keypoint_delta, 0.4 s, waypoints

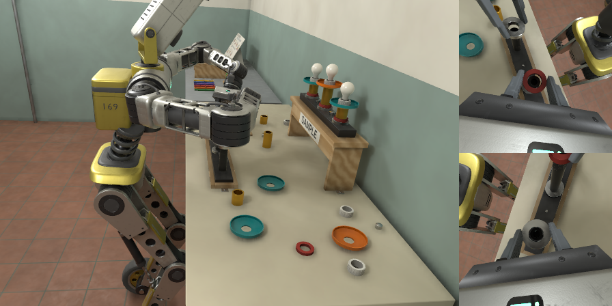R 15 482 1099, -31 86 41, 80 0 60, 53. L -1 455 1245, -26 77 -59, -92 -1 39, 46. Base. Camera 618, 3 43 90, 100 -7 0

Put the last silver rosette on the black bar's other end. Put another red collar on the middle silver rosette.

R500507500509499508487500492 L499506500518501493486500507 B500500500
